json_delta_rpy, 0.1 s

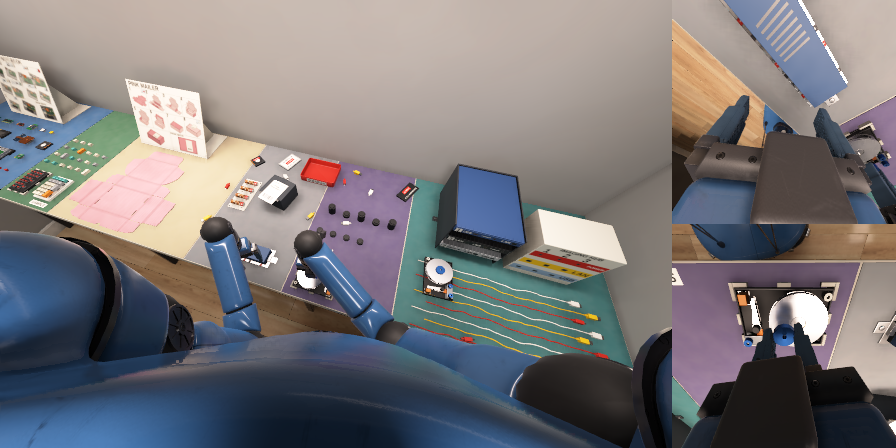R 354 119 64, 0 -1 -100, -1 100 -1, 29. L 356 372 72, 0 0 -100, 48 -88 0, 94. Base. Camera 98 10 821, 52 7 -85, 14 -99 0

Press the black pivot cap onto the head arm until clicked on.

{"right": {"position": {"x": 0.1, "y": 4.5, "z": -5.5}, "rotation": {"roll": 0.1, "pitch": 0.1, "yaw": 0.6}, "grip": 0.21}}
